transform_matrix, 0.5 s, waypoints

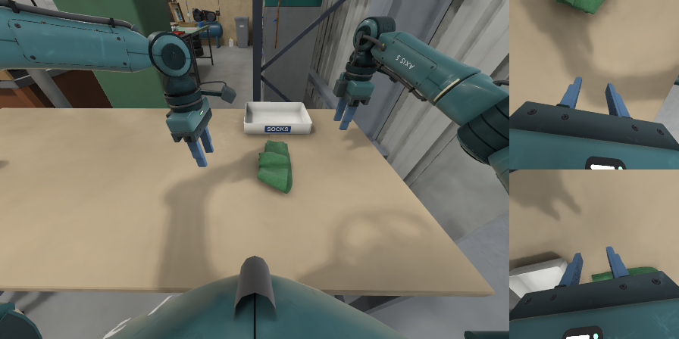R 601 -260 119, 0 1 -100, -100 3 0, 44. L 452 120 108, -1 -10 -99, -100 10 0, 45. Base. Head 0 43. Camera 112 0 376, 73 0 -68, 0 -100 0
right matrix: -0.028 -1.000 0.004 0.601 -1.000 0.029 0.008 -0.260 -0.008 -0.004 -1.000 0.119; gripper: 0.044
left matrix: -0.098 -0.995 -0.012 0.452 -0.990 0.099 -0.102 0.120 0.103 0.002 -0.995 0.108; gripper: 0.045
base: 0.000 0.000 0.000
head: 0.001 0.752

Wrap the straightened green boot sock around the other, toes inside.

right matrix: -0.028 -1.000 0.004 0.601 -1.000 0.028 0.008 -0.259 -0.008 -0.004 -1.000 0.119
left matrix: -0.098 -0.995 -0.013 0.452 -0.990 0.099 -0.102 0.121 0.103 0.002 -0.995 0.108
base: 0.000 0.000 0.191
head: -0.002 0.752
